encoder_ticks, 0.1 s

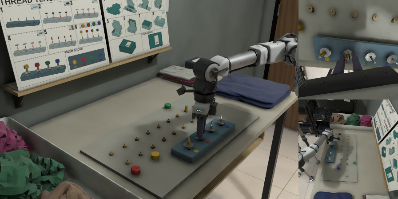R joints 59 89 -98 139 -97 85 -128, 554 60 67, 1 0 -100, 48 -88 0, 21. Torso joints 652. Base. Camera -42 793 597, 70 -59 -40, -64 -77 0
2714,3061,936,3625,945,3019,587,21,652,0,0,2048

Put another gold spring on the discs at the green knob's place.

2714,3062,943,3626,950,3024,644,26,652,0,0,2048
